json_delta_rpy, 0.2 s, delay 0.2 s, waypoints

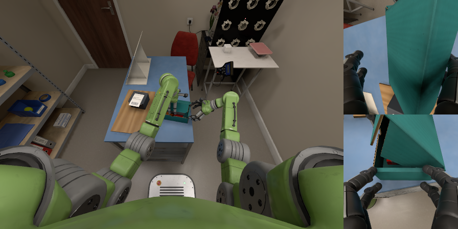R 548 -142 911, 14 70 -70, 98 -18 2, 83, tips 17 -51 147, 18 48 147, -18 48 146, -18 -47 147. L 601 -21 965, 34 -14 -93, -91 19 -36, 126, tips 19 84 141, 18 -77 145, -18 -77 145, -18 87 139. Base. Head 0 57. Camera 101 -1 1573, 54 0 -84, 0 -100 0

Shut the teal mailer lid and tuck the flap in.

{"right": {"position": {"x": -2.6, "y": 2.1, "z": -7.7}, "rotation": {"roll": -0.6, "pitch": 1.0, "yaw": 0.3}, "grip": 0.53, "thumb": {"thumb_x": 0.8, "thumb_y": 2.6, "thumb_z": -0.9}, "index": {"index_x": 0.0, "index_y": -6.9, "index_z": 0.5}, "middle": {"middle_x": 0.0, "middle_y": 0.1, "middle_z": -0.1}, "ring": {"ring_x": 0.0, "ring_y": -0.3, "ring_z": 0.0}}, "left": {"position": {"x": 13.8, "y": -3.1, "z": -0.7}, "rotation": {"roll": -0.1, "pitch": -0.3, "yaw": 0.1}, "thumb": {"thumb_x": 0.2, "thumb_y": -2.4, "thumb_z": 1.3}, "index": {"index_x": 0.0, "index_y": 0.7, "index_z": -0.1}, "middle": {"middle_x": 0.0, "middle_y": -0.1, "middle_z": -0.1}, "ring": {"ring_x": 0.0, "ring_y": -2.1, "ring_z": 1.2}}, "base": {"forward": -0.4, "left": 0.2, "turn_left": 0.0}, "head": {"pan": -0.5, "tilt": 0.0}}
